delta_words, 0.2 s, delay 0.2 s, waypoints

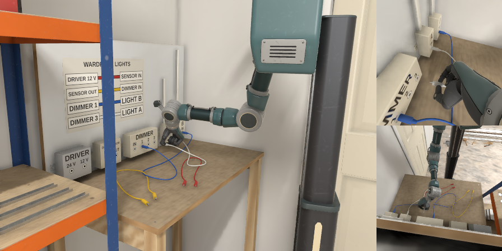R -97 401 1389, -44 89 13, 58 18 79, 1, tips 17 35 106, 18 57 108, 7 44 64, -10 43 57, -22 41 52. Base. Camera 442, 0 21 98, 100 -2 0

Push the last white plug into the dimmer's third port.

R left 30 up 1 away 18 close 1t500503498i500497498m500500501r500499501l500500500 B500500500
